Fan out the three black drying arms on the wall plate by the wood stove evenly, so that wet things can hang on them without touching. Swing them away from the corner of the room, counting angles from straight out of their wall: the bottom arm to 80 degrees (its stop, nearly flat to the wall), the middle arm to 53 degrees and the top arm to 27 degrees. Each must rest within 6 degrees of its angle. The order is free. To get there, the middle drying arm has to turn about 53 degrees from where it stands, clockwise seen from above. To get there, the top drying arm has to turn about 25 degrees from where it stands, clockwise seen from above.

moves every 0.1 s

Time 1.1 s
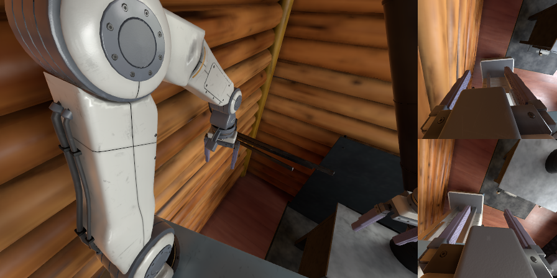C543 R608615288500600500594500467080e569506251 L509612342500600500594500467080e482507290

R502502499 L502501499
R502502500
R504504501500500499500
R508506504501500498500
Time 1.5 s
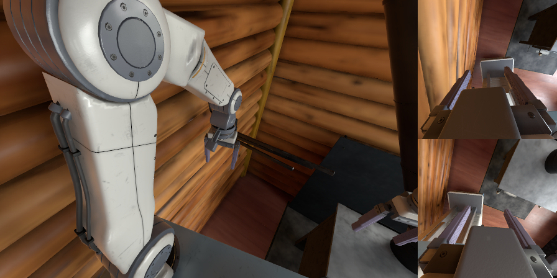C543 R609615288501600500594499467080e569506251 L510612342500600500594500467080e482507289

R512510508502500496500
R516514514504499495500
R519519518505499493500
R522522524507499492500
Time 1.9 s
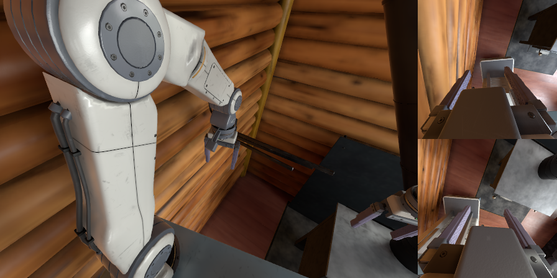C543 R613619292506600504594496467080e572507254 L510612342500600500594500467080e482507289

R524525528508498490500
R526526531509498489500
R526527534511497489500
R527527536512497488500
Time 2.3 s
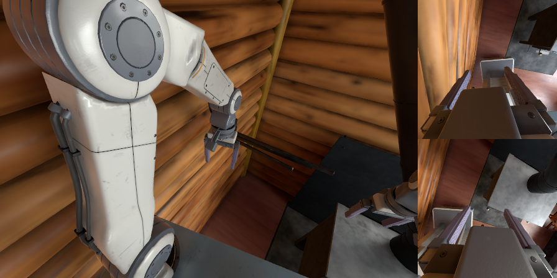C543 R622629304519597516594486469080e579510261 L510612342500600500594500467080e482507289

R528525537514497488500
R523526540516496489500
R513526546519495490500
R506524548520493492500
